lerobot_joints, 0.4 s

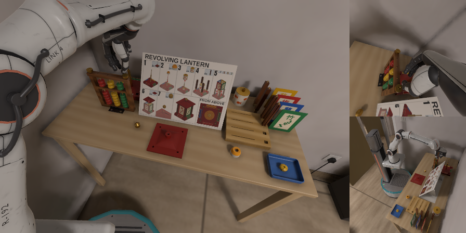R joints 17 28 68 11 86 -101, 717 -61 229, 0 0 -100, 63 78 0, 26, tips 23 50 173, 34 97 178, 9 97 178, -14 57 94, -30 55 85. Torso joints 373. Camera 107 -293 622, 66 -1 -75, 2 -100 3
{"j1.pos": 16.9, "j2.pos": 28.4, "j3.pos": 67.7, "j4.pos": 11.2, "j5.pos": 85.7, "j6.pos": -100.8, "grip.pos": 19, "thumb_x.pos": 23.4, "thumb_y.pos": 50.1, "thumb_z.pos": 173.2, "index_x.pos": 33.6, "index_y.pos": 96.8, "index_z.pos": 178.1, "middle_x.pos": 8.9, "middle_y.pos": 97.1, "middle_z.pos": 177.9, "ring_x.pos": -14.1, "ring_y.pos": 57.0, "ring_z.pos": 94.0, "little_x.pos": -30.2, "little_y.pos": 55.4, "little_z.pos": 84.6, "t1.pos": 372.8}

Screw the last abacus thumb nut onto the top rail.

{"j1.pos": 17.9, "j2.pos": 22.9, "j3.pos": 75.5, "j4.pos": 12.2, "j5.pos": 83.8, "j6.pos": -102.7, "grip.pos": 38, "thumb_x.pos": 16.3, "thumb_y.pos": 21.8, "thumb_z.pos": 177.4, "index_x.pos": 33.6, "index_y.pos": 96.9, "index_z.pos": 178.1, "middle_x.pos": 8.9, "middle_y.pos": 97.0, "middle_z.pos": 177.8, "ring_x.pos": -14.0, "ring_y.pos": 56.9, "ring_z.pos": 93.1, "little_x.pos": -29.8, "little_y.pos": 55.3, "little_z.pos": 84.8, "t1.pos": 373.0}
